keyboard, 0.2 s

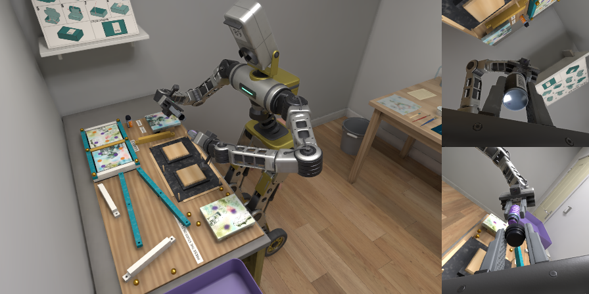R -181 693 1056, 54 0 -84, -54 -77 -35, 27. L -114 707 938, -56 22 80, -64 -72 -25, 29. Base. Camera 944, -1 63 77, 100 1 0

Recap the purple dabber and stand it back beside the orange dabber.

R> d3 s3 x27 L> a16 r9 w36 i13 q1 l5 x27
